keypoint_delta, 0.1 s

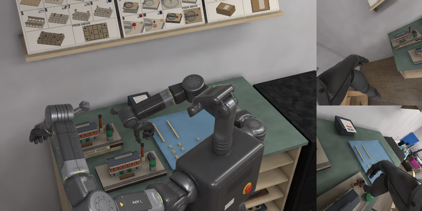R -57 1297 1464, 2 100 -2, 62 1 79, 26, tips 14 26 124, 23 67 125, 6 68 125, -10 41 66, -21 39 59. L -336 954 1034, 1 100 0, 71 0 -71, 96, tips 15 12 123, 21 -106 124, 4 -106 125, -13 -107 122, -28 -104 102. Base. Camera 1454, 1 60 80, 100 -1 0

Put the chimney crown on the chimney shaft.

R521468487497499497503499504t500500500i500500500m500500500r500499500l500500500 L500500500 B500500500
